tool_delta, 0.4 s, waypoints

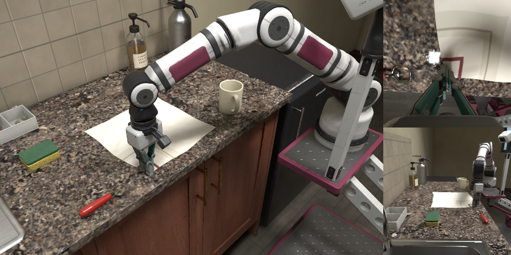R -123 651 685, 0 100 -1, 67 1 74, 2. Camera 669, 0 60 80, 100 1 0

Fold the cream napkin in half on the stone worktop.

R500507493500500500498
